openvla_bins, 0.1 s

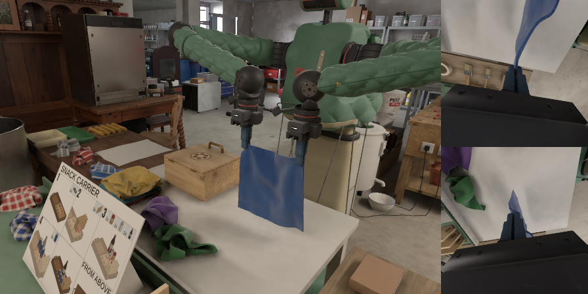R 83 -10 970, -3 94 35, 67 -24 70, 3. L 229 37 847, -2 94 35, 67 -24 70, 3. Camera 616, 2 -94 -35

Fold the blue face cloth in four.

128 128 128 128 128 128 2 128 128 128 128 128 128 12
